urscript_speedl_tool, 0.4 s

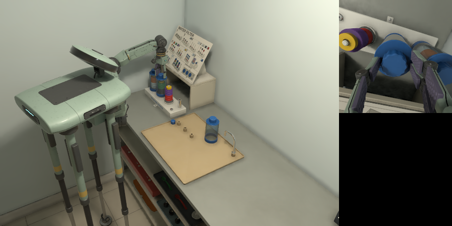R -60 1026 1952, -1 100 1, -72 -1 69, 57. Base. Camera 1243, 0 57 82, 100 0 0

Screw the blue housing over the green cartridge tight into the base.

speedl(in_tool([0.000, 0.000, 0.001, 0.00, 0.01, -2.09]), a=5)
rq_move(134)
set_base([0.000, 0.000, 0.000])
